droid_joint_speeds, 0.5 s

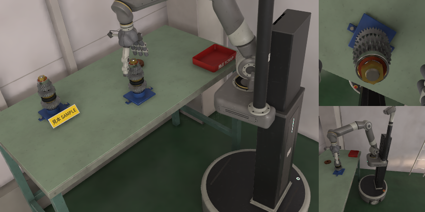R joints -28 17 -4 91 -24 85 73, 548 224 204, 0 0 -100, 28 -96 1, 152, tips 0 -91 177, 30 90 178, 0 89 179, -30 90 178. Torso joints 671. Base. Camera -527 1307 1094, 52 -59 -61, -80 -59 -11

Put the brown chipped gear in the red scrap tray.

[0.09, 0.03, -0.05, -0.24, -0.09, 0.26, -0.21, 0.23, 0.000, 0.035, 0.001, 0.000, -0.047, 0.001, 0.000, -0.045, 0.000, 0.000, -0.044, 0.001, 0.000, 0.000, 0.000, 0.000]
